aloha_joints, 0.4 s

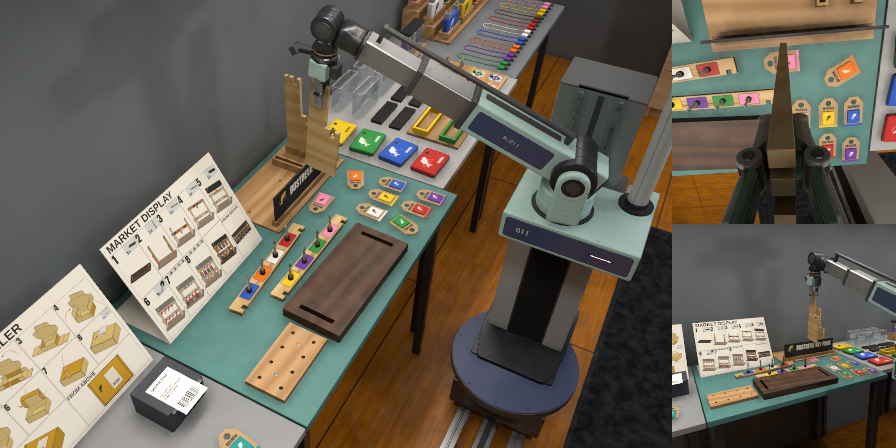R joints 78 113 129 125 -2 -108 13, 178 -665 1173, -1 -10 -99, -100 4 1, 11. Torso joints 626. Base. Camera 1497 107 2148, -64 -35 -68, -48 87 0
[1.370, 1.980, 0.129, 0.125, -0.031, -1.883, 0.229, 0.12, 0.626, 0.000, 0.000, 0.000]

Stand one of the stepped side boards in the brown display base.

[1.257, 1.978, 0.079, 0.075, -0.029, -1.917, 0.343, 0.00, 0.626, 0.000, 0.000, 0.000]
